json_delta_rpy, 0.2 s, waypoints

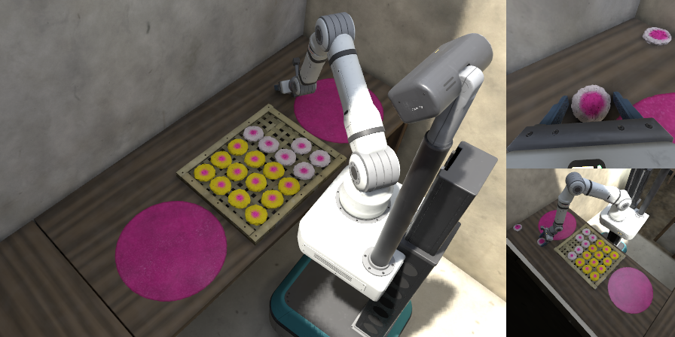R 605 -385 18, 60 -43 -68, -58 -81 0, 85. Base. Camera -155 822 1360, 36 -47 -80, -79 -62 1

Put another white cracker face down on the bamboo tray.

{"arm": {"position": {"x": 0.0, "y": -0.1, "z": 0.0}, "grip": 0.74}, "base": {"forward": 0.1, "left": 0.0, "turn_left": 0.0}}
